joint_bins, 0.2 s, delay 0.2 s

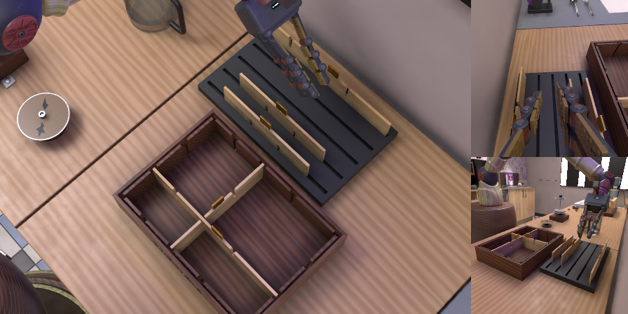R joints 13 46 23 55 -52 71 -62, 707 -373 139, -22 -72 -66, -96 28 1, 24. Torso joints 170. Base. Camera 180 -572 1148, 31 22 -92, 52 -86 -3

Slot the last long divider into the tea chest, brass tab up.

127 145 118 111 130 135 121 46 128 128 128 128
